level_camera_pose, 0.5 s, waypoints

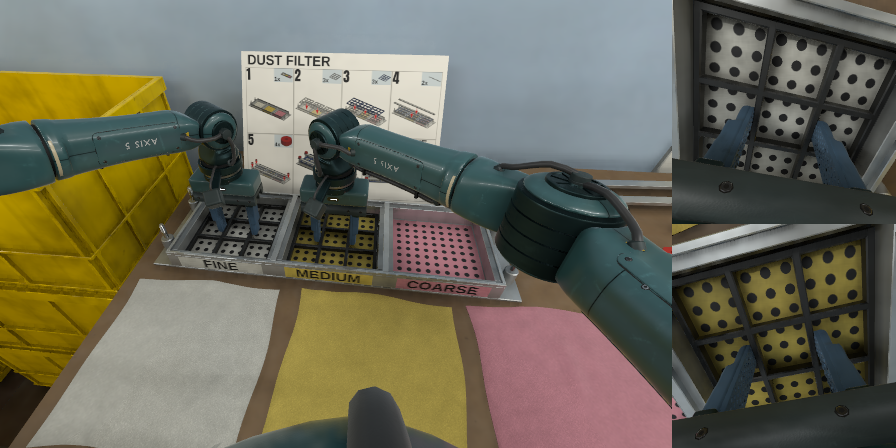R -2 439 439, 0 100 0, -99 0 12, 56. L -191 439 465, 0 100 -1, -99 0 13, 56. Base. Head 6 43. Camera 464, 0 68 73, 100 0 0
R500610360500600500401500512056 L452610366500600499401500513056 B500500500 E500500

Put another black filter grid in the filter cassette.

R499610360500600500401500512046 L452610366500600499401500513046
